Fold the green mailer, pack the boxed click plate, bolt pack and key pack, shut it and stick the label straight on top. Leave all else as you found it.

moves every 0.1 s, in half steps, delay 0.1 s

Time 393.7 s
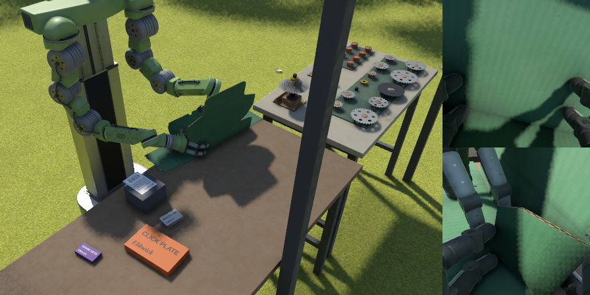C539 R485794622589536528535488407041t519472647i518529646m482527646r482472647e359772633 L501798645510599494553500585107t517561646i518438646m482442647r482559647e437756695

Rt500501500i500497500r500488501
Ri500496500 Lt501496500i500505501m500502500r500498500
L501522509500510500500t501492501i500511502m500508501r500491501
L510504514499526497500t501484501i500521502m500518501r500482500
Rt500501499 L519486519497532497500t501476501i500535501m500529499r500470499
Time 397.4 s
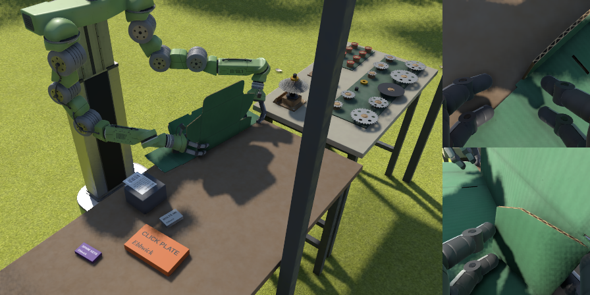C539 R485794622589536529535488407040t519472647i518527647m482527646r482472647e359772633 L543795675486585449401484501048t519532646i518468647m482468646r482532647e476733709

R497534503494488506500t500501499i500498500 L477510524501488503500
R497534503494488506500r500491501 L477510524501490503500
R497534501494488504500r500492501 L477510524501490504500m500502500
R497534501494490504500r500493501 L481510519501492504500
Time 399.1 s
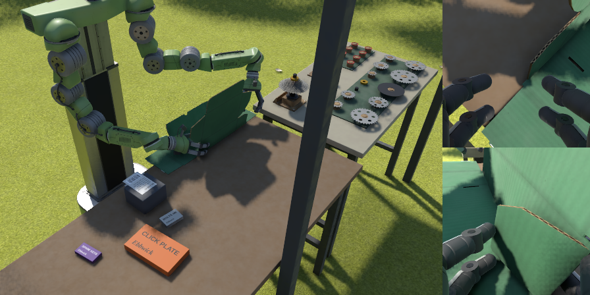C539 R486794623584537540547489412040t518472647i518528647m482527646r482470647e363772630 L543785683495583445400494499051t519533646i518467647m482468647r482533647e469735713

Ri500499499 L569488458483540456500t500501500i500499500m500498500r500501500
Rr500502500 L566508429486540455500t500506500i500494500m500493500r500506500
L564522412488540456500t500505500i500495500r500505500
Ri500498500 L543524428492528468500
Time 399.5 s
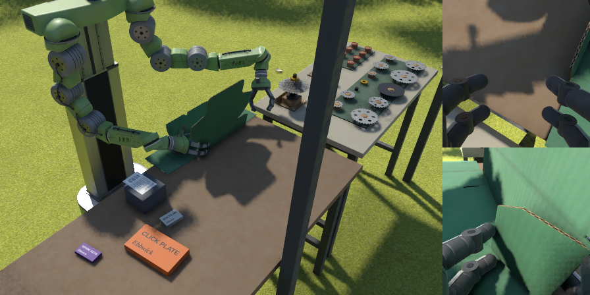C539 R486794623584537540547489412040t518472647i518528646m482527646r482470647e363772630 L558783674503576435409528529061t519539646i518462647m482462647r482538647e481735712

Rr500502501 L520512465498512482500
Rt500501500r500503501 L503506491
R496534501r500504501
Rr500504501
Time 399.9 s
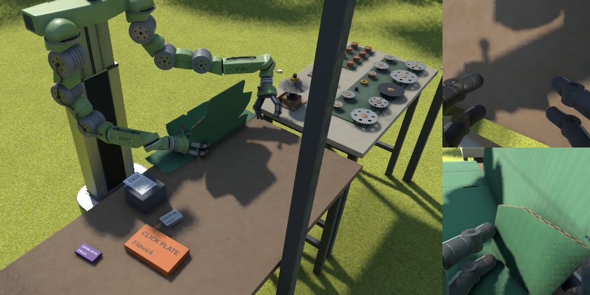C539 R486794623584537540547489412041t518472647i518528646m482527646r482470646e363772630 L562785668505574433416539537067t519542646i518459647m482459647r482541647e482736710

Rr500504501
Rr500505501 L503502497
Ri500497501 L504504495
Rr500505500 L504504495
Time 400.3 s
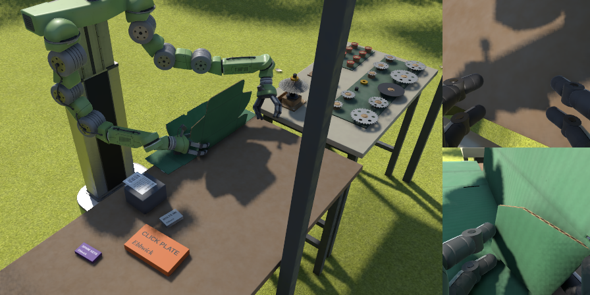C539 R486794623584537540547489412040t518472647i518528646m482527646r482471647e363772630 L562785667505574433415539537067t519542646i518459647m482459647r482541647e482736710

Rr500505500
Rr500506500
hold
L499502497499500502500
Ri500497499 L487504483495506509500
Rt500501499r500507499 L469508462492514518500t500499500
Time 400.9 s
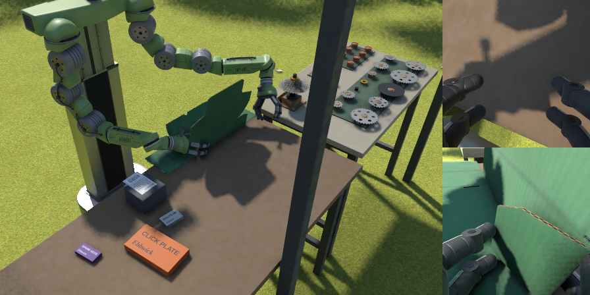C539 R486794623584537540547489412040t518472647i518528647m482527646r482471647e363772630 L562786667505574433415539536067t519542646i518459647m482459647r482541647e482736710

L454508461489516526500
L446506478490516528500t500498500i500501500m500501500r500499500
Rr500508500e497502501 L446504503493514527500t500497500i500505499m500505499r500495499e511492506
Re497500501 L454498524495512526500t500499500i500501500m500501500r500499500e508500513
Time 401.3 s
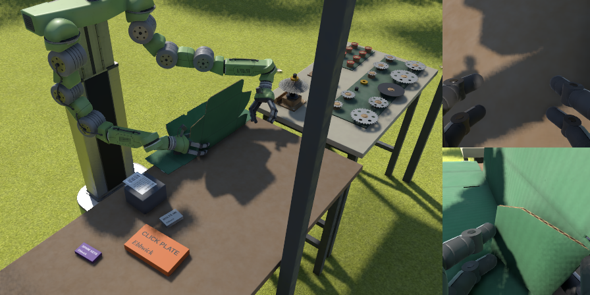C539 R486794623584537540547489412039t518473646i518527646m482527646r482471647e363772630 L553787661487569429414528543066t519541646i518459647m482459647r482541647e485732708

L456500536494508523500t500496500i500505500m500505500r500495500e504502518
Rt500500501e497502501 L456506536492506523500t500490499i500513498m500513498r500487498e499502521
Rr500509499 L454514531490500524500t500484497i500522495m500522495r500478495e490516522
L455518527487496525500t500501500i500499500m500499500r500501500e484526522
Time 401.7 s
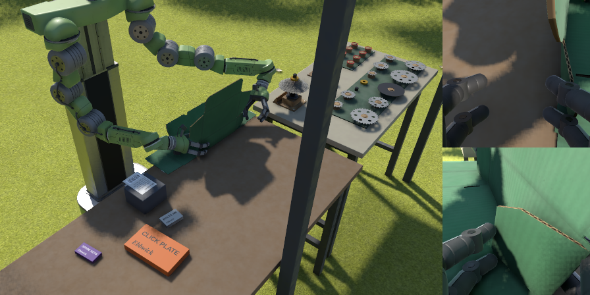C539 R485794623584537540547489412038t518472646i518527646m482527646r482472647e363771630 L542787668470561426413514547047t519531646i518469646m482469646r482531646e485734713

Ri500501500 L454518516488496523500t500509502e482526517
L453518503490500522500t500508503i500493503m500493503r500507503e482522509
Re497510503 L451510481494504517500t500507502i500496501m500496501r500504501e479518495
Ri500501500r500507500 L452504461496506513500t500504501i500499500m500499500r500500501e474524483
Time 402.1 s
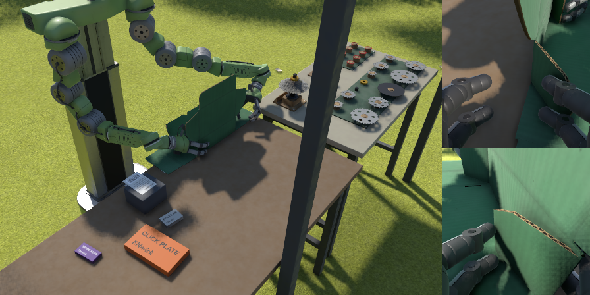C539 R485794624584537540547489413038t518472647i518526646m482527646r482473646e364771630 L533789671464551422410505544051t519533647i518467646m482467646r482533646e482738715

L456504449494502513500i500499500r500501500e465532480
L458508448490494511500m500500499
L462510449487490513500i500501500m500501500
L468508451485492512500t500500499
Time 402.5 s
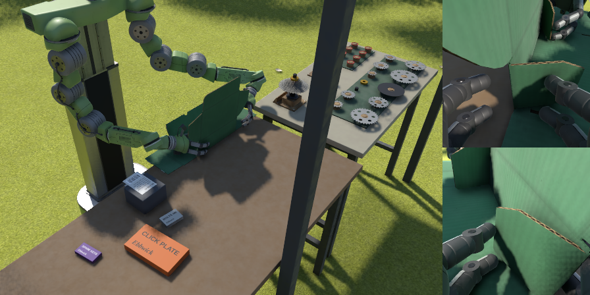C539 R485794623584537541547489413039t518472647i518528646m482527646r482472646e364772630 L522790661460542419410499544055t519536647i518466647m482467646r482534647e472746711

L480504466490496509500r500499500
Rt501500499 Lt500498499
hold
Lt500498500
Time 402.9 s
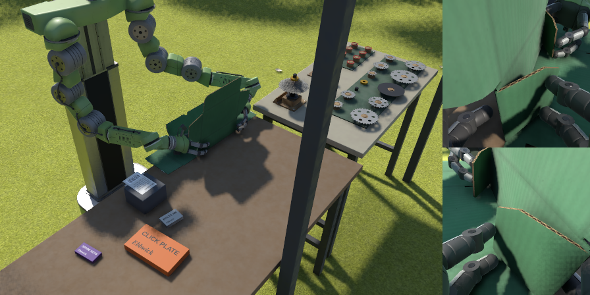C539 R485794623584537541547489413040t519472647i518528646m482527646r482472646e364772630 L519790656460536416409496541053t519536646i518467647m482467647r482533647e470747710

Lt500497500
Rt499500500 L499504497502498501500t500499500i500501500m500501500r500499500
Ri500499501 L492510497507494498500t500494499i500509498m500509498r500490498
L485514499511492498500
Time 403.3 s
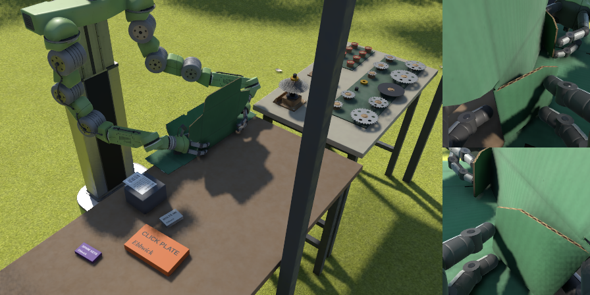C539 R486794623583537541547489413040t519472646i518528646m482527646r482472646e364772630 L518791656461536415409496540051t519534646i518467647m482468647r482532647e470747710

L482514498516492497500t500494499i500509498m500509498r500491498
Rt500501501 L482514496513492498500t500495499i500507499m500507499r500494499
L486516491t500495500i500506500m500506500r500495500
L487520489t500495500i500506500m500510499r500494500
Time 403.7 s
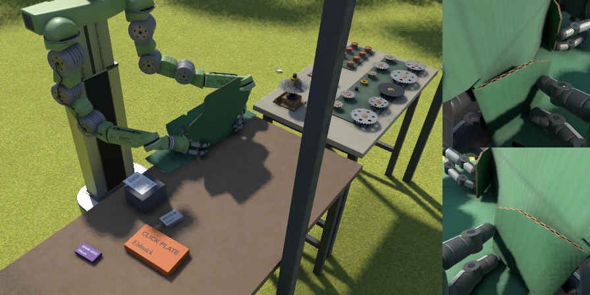C539 R485794623584537541547489413041t518472647i518528647m482527646r482472647e364772630 L515793656467545417406495535034t519527645i518478644m482474645r482522645e461751710

Ri500499499 L487522487t500495500i500508499m500512498r500493499
Rr500508500 L487522489499500497500t500494499i500510497m500515496r500492498
Ri500499499 L487518494492500491500t500497500i500507498m500513497r500496499
Rr500508500 L489518496485500482500t500501500i500503499m500509498r500500501
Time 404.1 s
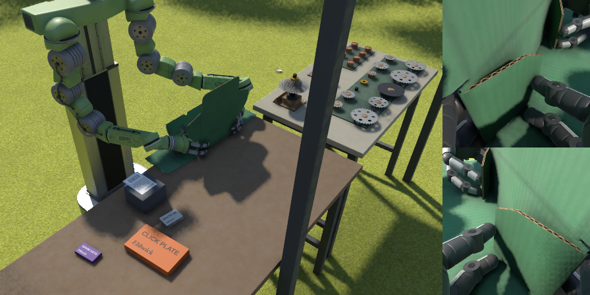C539 R485794623584537540547489413039t518472647i518527647m482527646r482472647e364772630 L514795655468544416406497534025t519521645i518481645m482476646r482517644e459753709

R497530495496502505500t500501499r500508500 L489516496479502476500t500503501i500500501m500507499r500502502
R498524493499502510500t500502499i500498500m500497500r500506500 L491518497477502475500i500499501m500505500r500504503
R499510491506502519500t500508498i500491498m500492498r500510497 L493518496481500481500t500502501i500499500m500504499r500505503
R498498489509500522500r500509497 L496518494489500488500t500502501m500503499r500505503
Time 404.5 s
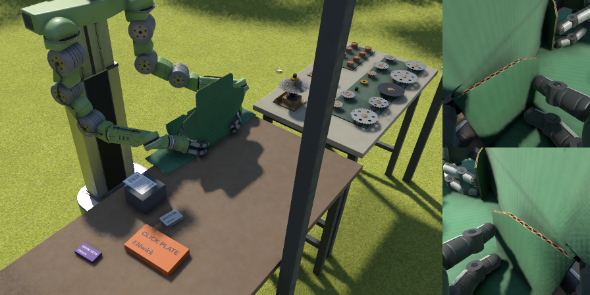C539 R485794624582539540547492412037t518473646i518526646m482526646r482475647e364772630 L513795655474536410407517533031t519524646i518477647m482476647r482517643e454757711

R502492488509496518500t500507498i500492498m500493498r500508497 Li500501499r500505503
R507490492505492510500t500505499i500494499m500489498r500506499 Lt500502500i500501500m500502499
R510496497503488505500t500505499i500494499m500488497r500506499 Lr500505503
R510498497501488503500t500505499i500494498m500488497r500506498 Li500501500m500501500
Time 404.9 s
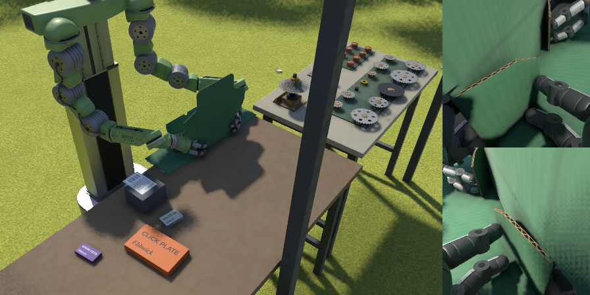C539 R485793622576546546550502414019t518481645i518516644m482521645r482485644e368770628 L513795655475535410408520533034t519526646i518476646m482476647r482518643e453758711

R507500498501492503500t500506499i500493498m500487496r500507498
R503500499500496500500t500507499i500492498m500487496r500507498 Li500501500
R502500501500498500500t500507498i500492498m500486496r500507498
Rt500508498i500490497m500486496r500507498
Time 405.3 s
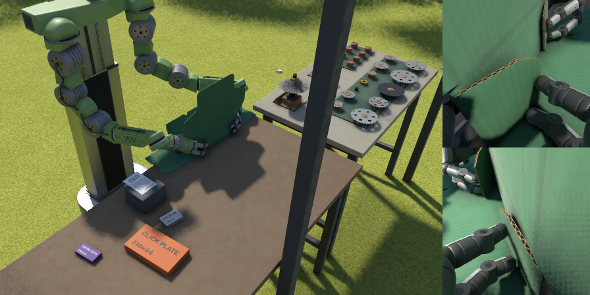C539 R486793622573546550555502416009t518486645i518511643m482516644r482493642e372768625 L513795655475535410408520533035t519526646i518475647m482476647r482519643e453758711

Rt500509497i500489496m500484495r500507498
hold
R498500499t500505498i500494498m500491497r500502499
R494496494503502499500t500501499i500499499m500498499r500500499
R489494490506504496500t500499500i500500499m500500499
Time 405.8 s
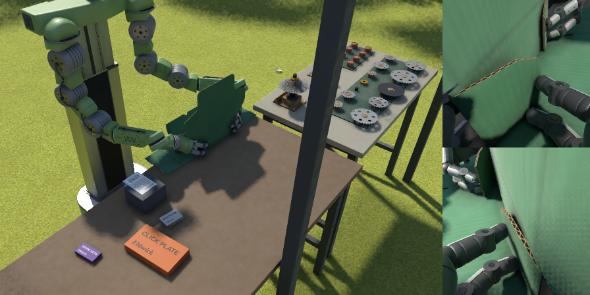C539 R486793622573546550555502417008t518486645i518510644m482516645r482495642e372768625 L513795655475535410408520533036t519526646i518475647m482476647r482519643e453758711

R482494485t500499500i500501500m500501500r500499500
R478498484503504497500i500499499m500499499
R478502484501504496500t500499500i500499500m500499500
R475502481501504498500t500497500i500501499m500501499r500496500
